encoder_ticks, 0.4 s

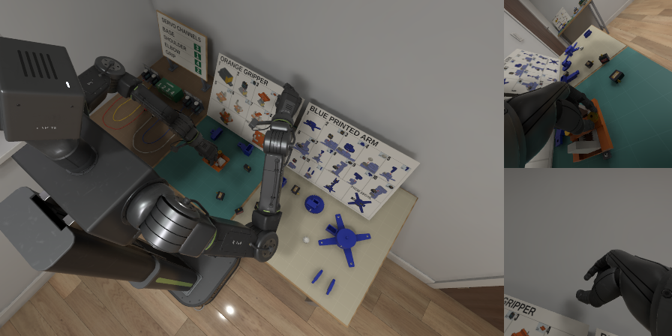R joints 19 27 -11 119 31 -38 31, 583 -146 391, 63 56 -54, 68 -7 73, 11, tips 13 23 104, 13 56 105, 6 36 62, -9 33 56, -18 34 49. L joints 65 39 -111 113 49 -30 9, 347 26 78, 0 0 -100, -16 99 0, 0, tips 5 -30 104, 21 -48 106, 5 -37 59, -8 -34 53, -18 -33 48. Torso joints 845. Base. Camera 80 -445 1049, 32 29 -90, 61 -79 -4
2259,2360,1924,3407,2401,1621,2402,11,13,23,104,13,56,105,6,36,62,-9,33,56,-18,34,49,2793,2492,781,3339,2603,1712,2153,0,5,-30,104,21,-48,106,5,-37,59,-8,-34,53,-18,-33,48,845,0,0,2048

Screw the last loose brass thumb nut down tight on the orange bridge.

2259,2360,1924,3407,2401,1622,2401,11,13,23,104,13,56,105,5,36,61,-9,34,55,-18,34,49,2793,2491,781,3338,2605,1712,2152,4,1,-26,105,24,-51,106,5,-37,58,-8,-34,53,-18,-33,48,845,0,0,2048
